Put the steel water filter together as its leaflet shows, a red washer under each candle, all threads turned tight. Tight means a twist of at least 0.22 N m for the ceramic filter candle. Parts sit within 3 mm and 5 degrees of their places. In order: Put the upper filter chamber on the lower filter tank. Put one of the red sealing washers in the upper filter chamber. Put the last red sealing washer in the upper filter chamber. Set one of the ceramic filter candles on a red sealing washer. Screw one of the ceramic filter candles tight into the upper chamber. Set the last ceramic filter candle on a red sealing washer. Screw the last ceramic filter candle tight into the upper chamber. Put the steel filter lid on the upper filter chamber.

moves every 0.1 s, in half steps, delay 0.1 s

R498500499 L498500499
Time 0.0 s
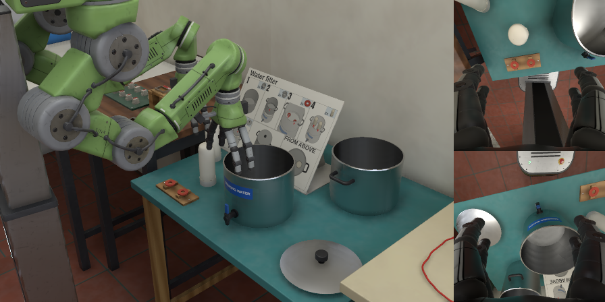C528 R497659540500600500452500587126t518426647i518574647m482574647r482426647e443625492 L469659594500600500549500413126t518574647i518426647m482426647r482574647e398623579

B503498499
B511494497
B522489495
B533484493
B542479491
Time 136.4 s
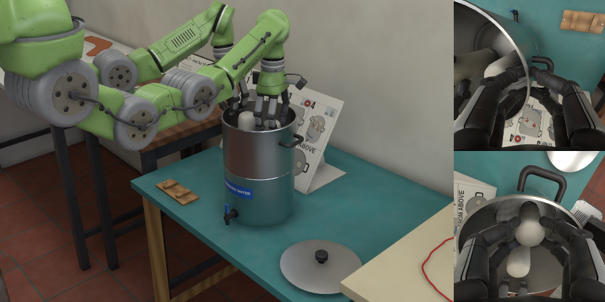C528 R526649562500600499444499417025t519481645i518522646m482523646r482478646e475605506 L500649587512599488430517570000t518505645i518494646m482494646r482505645e426609560

R496498500500614500500
R495498498500614500500
R495498498500616500500
R496498498500616500500t499513495i500476490m500475490r500526489
R496498498500616500500
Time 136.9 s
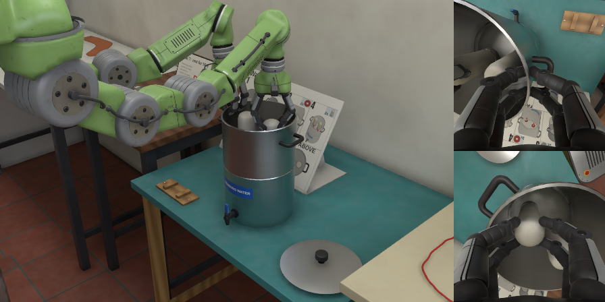C528 R525649562500600500401500510025t519480645i518521646m482523646r482478646e476608507 L500649587512598488430517569000t518505645i518494646m482494646r482505645e426610561

R496498498500616500500t499514494i500475489m500474489r500527488
R496498498500616500500
R496498498500616500500
R497498497502616501500
R497498497502616501500t499515494i500474489m500474489r500529488
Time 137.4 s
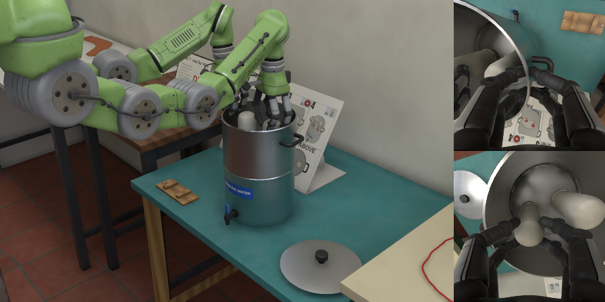C528 R525649563500600500463500593025t519480645i518521646m482522646r482477646e476610507 L500649587512598488429517569000t518505645i518494646m482494646r482505645e426610561

R497498497500616500500t499516494i500473488m500473488r500529487
R497498497500610500500m500472488r500530487
R497498497500594500500r500529487
R495496496502572501500m500473488
R496496494502540501500
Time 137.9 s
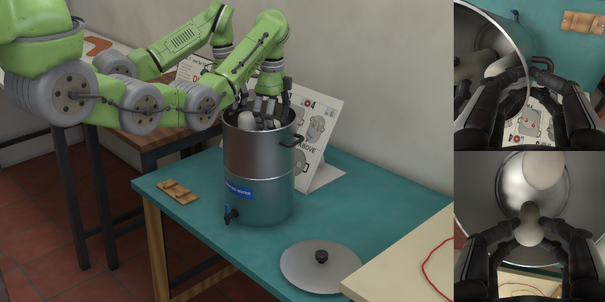C528 R525649563500600500559500580025t519480645i518521646m482522646r482477646e476611508 L500649587512598488429517569000t518505645i518494646m482494646r482505645e426610561

R496496494500514500500t499515495m500473489r500528488
Rt499512496i500477491m500477491r500524490
R495498496t499508497i500482493m500482494r500519493
Ri500483494
Rt499509497i500482493r500521492
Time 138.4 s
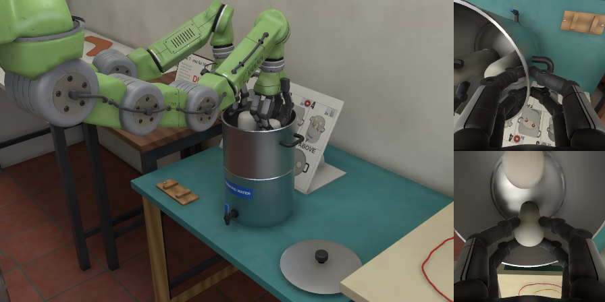C528 R525649563500600500573500568025t519480646i518521646m482522646r482477646e476611507 L500649588512598488430517569000t518505645i518494646m482494646r482505645e426610561

Rt500508497i500485495m500485495r500517494
R495496496t500503500i500495499m500495499r500506499
R496492494500496500500t500499500i500501500m500501500r500499500 Lm501545460r501458466
R498490495501476498500t500498500m500501500r500498500
R498486495503452499500t500498500i500502500m500501500r500498500
R496486494500424500500t500497500i500503500m500502500r500498500 L497496497
